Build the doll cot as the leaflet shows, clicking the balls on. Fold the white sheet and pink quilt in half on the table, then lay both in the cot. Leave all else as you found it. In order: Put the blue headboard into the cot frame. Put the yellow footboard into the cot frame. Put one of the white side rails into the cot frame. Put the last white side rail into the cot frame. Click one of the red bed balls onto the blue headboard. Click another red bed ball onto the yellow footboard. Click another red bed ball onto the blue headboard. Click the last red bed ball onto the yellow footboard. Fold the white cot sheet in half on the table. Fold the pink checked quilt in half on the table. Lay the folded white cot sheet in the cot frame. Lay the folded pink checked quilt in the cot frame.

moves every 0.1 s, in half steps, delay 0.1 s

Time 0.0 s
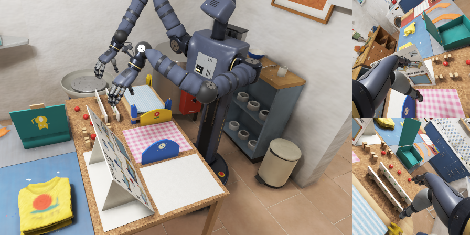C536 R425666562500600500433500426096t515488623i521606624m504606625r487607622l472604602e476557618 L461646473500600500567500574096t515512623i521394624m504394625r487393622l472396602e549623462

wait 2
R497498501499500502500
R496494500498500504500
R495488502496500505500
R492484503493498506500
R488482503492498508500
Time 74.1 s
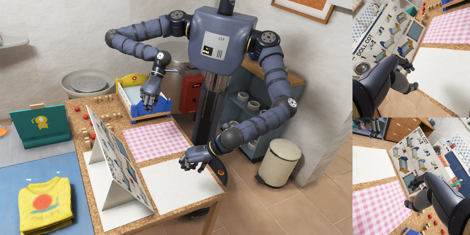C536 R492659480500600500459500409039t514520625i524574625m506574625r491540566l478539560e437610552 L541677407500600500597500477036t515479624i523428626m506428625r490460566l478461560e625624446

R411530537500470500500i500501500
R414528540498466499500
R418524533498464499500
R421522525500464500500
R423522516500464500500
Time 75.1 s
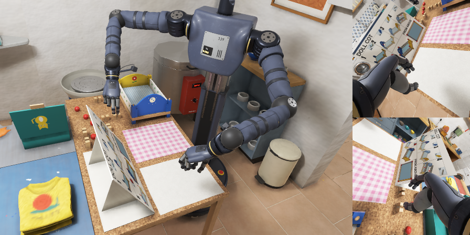C536 R448674491500600501519501402048t514515625i524578625m506578625r491540566l478539560e435596587 L541677407500600500597500477036t515479624i523428626m506428625r490460566l478461560e626624447

R422538471500464500500
R423548467500464500500e497538426
R433562467498470499500e501546418
R444572471499476502500
R466570484499486502500
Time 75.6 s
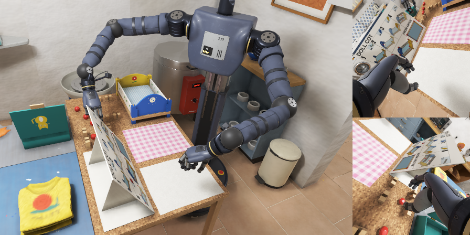C536 R427686482501600500548500412048t514515625i524578625m506578625r491540566l478539560e435605570 L541677407500600500597500477036t515479624i523428626m506428625r490460566l478461560e626624446

R487556494
R497534500
R499512502500500503500
R499500502
hold
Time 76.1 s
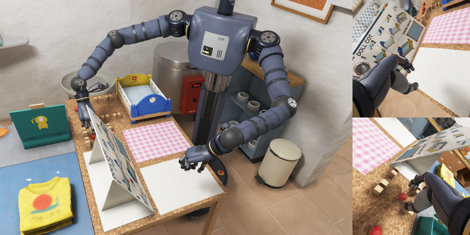C536 R423699480501600500554500416048t514515625i524578625m506578625r491540566l478539560e437614561 L541677407500600500597500477036t515479624i523428626m506428625r490460566l478461560e626624446

R500500500t501503500i500498500m500497500
R500512500t501512500i500489500m500489500
R500528500t500513500i500488500m500488500
R498538499t500511500i500489500m500489500
R498538499t500505499i500497499m500497499
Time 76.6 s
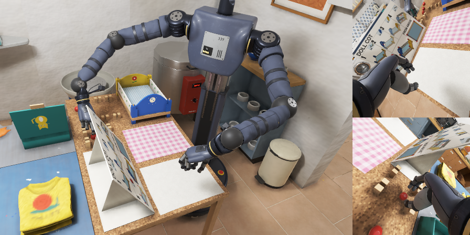C536 R423702480500600500554500416030t515524625i524569626m506569626r491540566l478539560e438616559 L541677407500600500597500477036t515479624i523428626m506428625r490460566l478461560e626624446

R500538500t500501500i500498500m500498500
R500532500t500503499i500498500m500497499
R502520501t501512497i499493499m500493498r499500498l501500498
Rt501512496i499494498m500495498r500500497
Rt501514496i499493498m500494498r500500497l501500497
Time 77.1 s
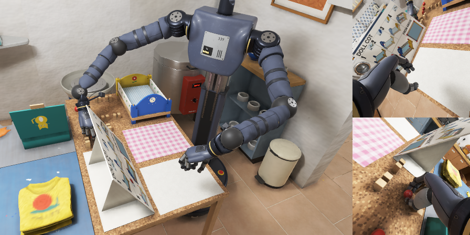C536 R422710480500600500554500416021t515528624i524565626m506564625r490540565l479539559e441621556 L541677407500600500597500477036t515479624i523428626m506428625r490460566l478461560e626624446

Rt501514496i499492498r500500497
Rt502515496r500500497l500500498
Rt502516496i499491498m500493498r500500497l500500498
Rt502518495l500500498
Rt502519494i498490497m500492497r500501498l500501498
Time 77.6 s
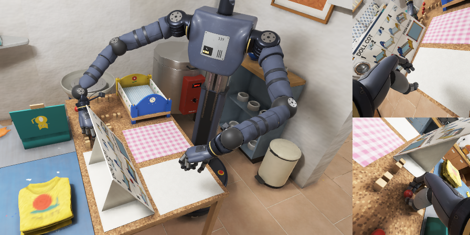C536 R422710480500600500554500416020t515529624i524564625m506563625r490540560l479539555e441621556 L541677407500600500597500477036t515479624i523428626m506428625r490460566l478461560e626624446

Rt502516495i498492497m500493497r500501498l500501498
R502488501t502514496m500494498l500501498
R502466501t502513497i499493498m500495498r499501498l500501498e486470514
R504436501t502514496i499492498m499494498
R513416500l500501499
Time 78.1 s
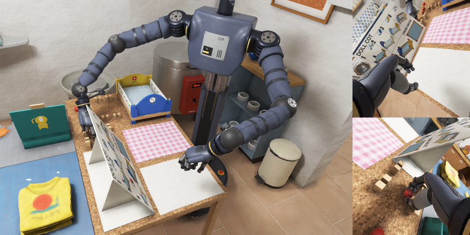C536 R422705480500600500554500416020t515529624i524565625m506563625r490541557l478541552e440619557 L540677407500600500597500477036t515479624i523428626m506428625r490460566l478461560e626624447

R530412505r500501499
R548416512
R559428526t501513497m501495499r500501499
R567442538
R572456551
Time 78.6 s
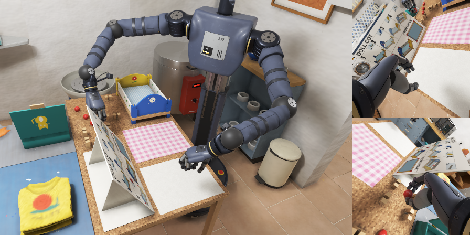C536 R434683484499600500554500416020t515529624i524565625m506563625r490543556l478542551e435605571 L541677407500600500597500477036t515479624i523428626m506428625r490460566l478461560e626624447

R573466559t501510497i499493498m500496498
R570474566t501508498i499494499m500497499
R570480569t501507498i499495499m500498499
R568484571
R566488571t501506499r500500501
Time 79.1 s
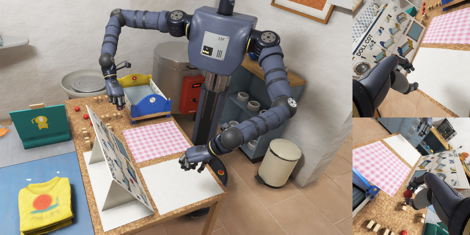C536 R453675502499600500554500416020t515529624i524565626m507563626r490543556l478542551e436595591 L541677407500600500597500477036t515479624i523428626m506428625r490460566l478461560e626624447

R558492567t501507499l501499501
R552496559t501508498
R538506542t501507498
R522518527
R511516512
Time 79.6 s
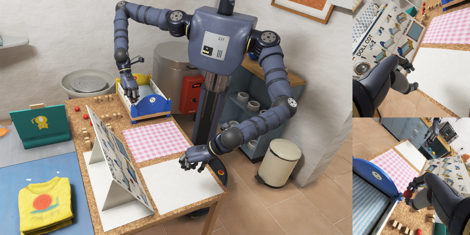C536 R467675517500600500554500416021t515528624i524565626m507563625r490543557l479541552e441587604 L541677407500600500597500477036t515479624i523428626m506428625r490460566l478461560e626624447

Rt501509498m500497499
Rt501510498i498494498
Rr500500499l500501499
R500500500
R497502500
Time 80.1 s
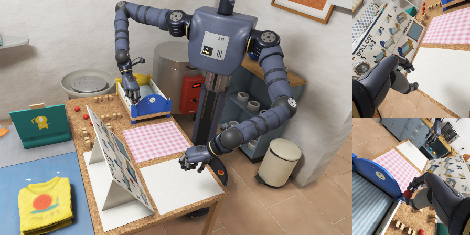C536 R467676518500600500554500416020t515529624i524565626m507563625r490542557l478542551e441587604 L541677407500600500597500477036t515479624i523428626m506428625r490460566l478461560e626624447

R496506499
R497508500
R500510500
R500510500
R500510500
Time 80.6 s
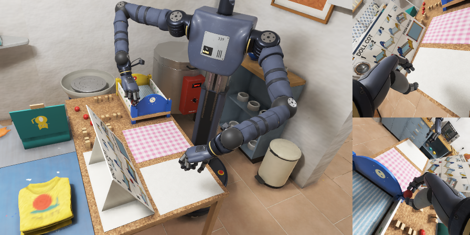C536 R467678518500600500554500416020t515529624i524565626m507563625r490542556l478542551e441588603 L541677407500600500597500477036t515479624i523428626m506428625r490460566l478461560e626624447

R500510500
R500512500
hold
R500500500 B500500500
hold
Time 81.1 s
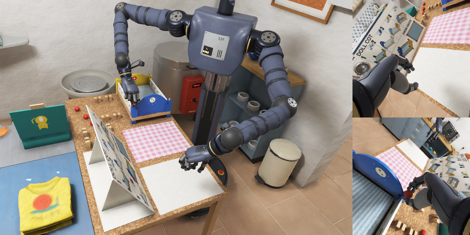C536 R467680518500600500554500416020t515529624i523565625m506563625r490542556l478542551e440589602 L541677407500600500597500477036t515479624i523428626m506428625r490460566l478461560e626624447

hold
hold
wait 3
R500498500t501505499i500497499m500498499
R500496500t500499500i500501500m500501500
R500494500t500498500i500502500m500502500
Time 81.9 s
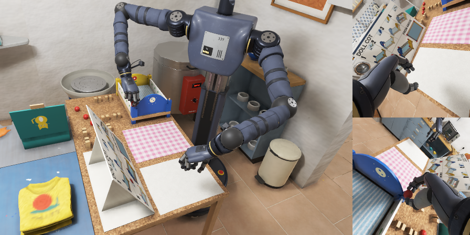C536 R467680518500600500554500416021t515528625i524565625m506564625r490542556l478542551e440589602 L541677407500600500597500477036t515479624i523428626m506428625r490460566l478461560e626624447

R500492500t500497500i500503500m500503500
R500486500t500496500i500504500m500504500
R499480502t500492500i500508500m500509500r500499502l500499502
R498474506m500509500r500499504l501498503
R495474512m500506500r500497505l501498506
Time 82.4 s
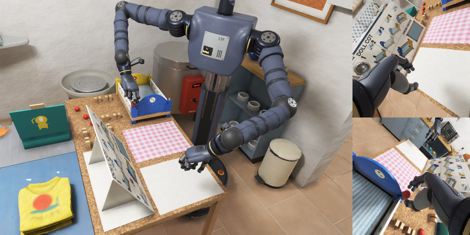C536 R466676518500600500554500416036t515521625i524573626m507572625r490542557l478541552e441587604 L541677407500600500597500477036t515479624i523428626m506428625r490460566l478461560e626624447

R489486522r500499506l500500504
R487500528l500500503
R489506522r500501503l500500502
R494508510r500500502
R498514506r500500502l500500501
